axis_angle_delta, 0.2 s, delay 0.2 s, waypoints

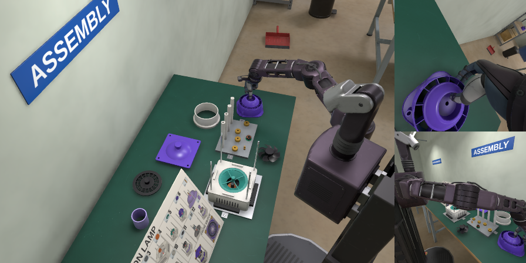R 605 -374 51, -19 17 -97, 72 -64 -26, 31, tips 13 17 104, 20 61 105, 5 60 105, -8 34 53, -17 33 48. Base. Camera -56 643 1124, 48 -47 -74, -73 -68 -3

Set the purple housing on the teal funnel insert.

position: 0.1 0.0 1.0; rotation: -0.35 -0.40 0.85 0.7; gripper: 1.7; thumb: 0.2 1.8 -0.5; index: -0.2 -1.0 -0.2; middle: 0.0 -0.9 -0.3; ring: 0.0 0.0 -0.2; little: 0.1 0.0 -0.1
base: 0.0 0.0 0.0
